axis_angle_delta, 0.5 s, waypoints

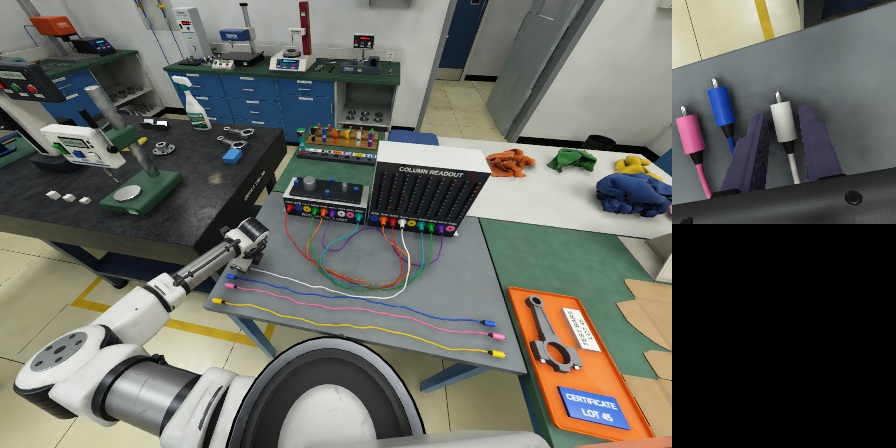R 678 274 15, 13 40 -91, 95 -32 0, 24. Base. Camera 249 -6 677, 67 -5 -74, -8 -100 0

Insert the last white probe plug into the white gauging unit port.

position: 0.0 0.0 0.0; rotation: 0.48 -0.17 -0.86 0.1; gripper: 0.3
base: 0.0 0.0 0.0
